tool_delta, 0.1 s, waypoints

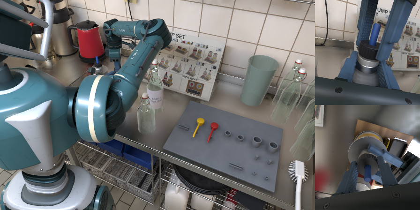R -191 641 955, 0 100 1, 5 1 -100, 37. L -192 672 955, 65 0 76, 76 0 -65, 37. Base. Camera 819, 0 68 73, 100 0 0

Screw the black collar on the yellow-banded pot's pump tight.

R500500499500500534510 L500501500500499501463 B500500500
